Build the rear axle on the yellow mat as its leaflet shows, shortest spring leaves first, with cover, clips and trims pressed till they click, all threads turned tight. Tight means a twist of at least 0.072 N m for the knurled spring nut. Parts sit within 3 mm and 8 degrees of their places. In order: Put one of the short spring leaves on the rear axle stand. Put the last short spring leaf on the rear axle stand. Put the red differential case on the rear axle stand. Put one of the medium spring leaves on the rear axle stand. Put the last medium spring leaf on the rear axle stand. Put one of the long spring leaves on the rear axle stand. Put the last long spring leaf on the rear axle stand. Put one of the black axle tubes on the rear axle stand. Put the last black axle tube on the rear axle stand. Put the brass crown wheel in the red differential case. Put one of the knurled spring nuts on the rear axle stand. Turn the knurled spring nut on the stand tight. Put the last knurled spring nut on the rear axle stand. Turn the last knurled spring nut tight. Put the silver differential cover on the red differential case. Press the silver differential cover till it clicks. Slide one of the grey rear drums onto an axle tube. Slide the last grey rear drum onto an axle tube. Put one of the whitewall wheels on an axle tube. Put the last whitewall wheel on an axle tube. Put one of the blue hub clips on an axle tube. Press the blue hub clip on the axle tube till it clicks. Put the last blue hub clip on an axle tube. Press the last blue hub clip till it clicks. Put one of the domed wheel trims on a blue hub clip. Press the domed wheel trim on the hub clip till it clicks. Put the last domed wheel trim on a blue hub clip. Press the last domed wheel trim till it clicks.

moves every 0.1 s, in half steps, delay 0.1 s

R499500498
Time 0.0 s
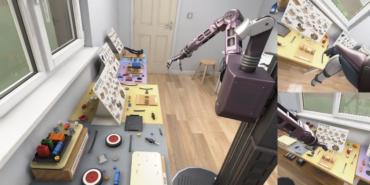C529 R568609536500600500406500533081t513490603i518589604m503590605r489590602l476588586e634521507

E510503
E535509
E566517
E589523
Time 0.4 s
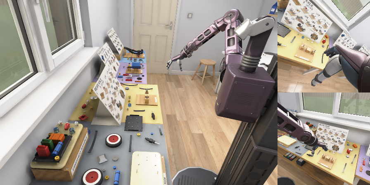C529 R568610536500600500406500533081t513490603i518589604m503590605r489590602l476588586e634521507

E593524
E573519
hold
hold
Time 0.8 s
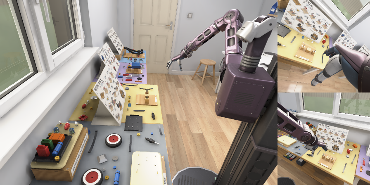C529 R568609536500600500406500533081t513490603i518589604m503590605r489590602l476588586e634521507

hold
hold
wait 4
Ri498500500m500490501r500495501l500499500
Ri497500500m500463490r500472498l501485506
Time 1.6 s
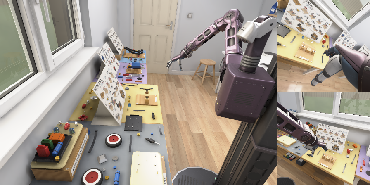C529 R568609536500600500406500533081t513490603i517589604m503588606r489589602l476587586e634521507

Ri496500500m501450470r501448478l504459500
Ri497500500m502462462r502453460l506447479
Rm502483470r501474458l504463462
Ri499500500r501493477l501486466
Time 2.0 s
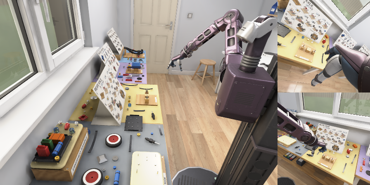C529 R568609536500600500406500533061t513490603i513589604m505538570r491534566l482533569e634521507

Rm500498494l501499484
Rm500500496r500500496l501500495
R500496498m500500497l501500497
R500488498r500500498l500500498e502490500
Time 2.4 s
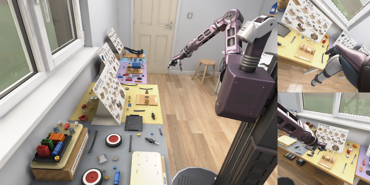C529 R568609536500600500406500533061t513489603i513589604m505537563r492534557l482532552e634521507

R498474498r500500499e500476502
R498462498l500500499e500464502
R500452498e504458498
R500448498e506456497
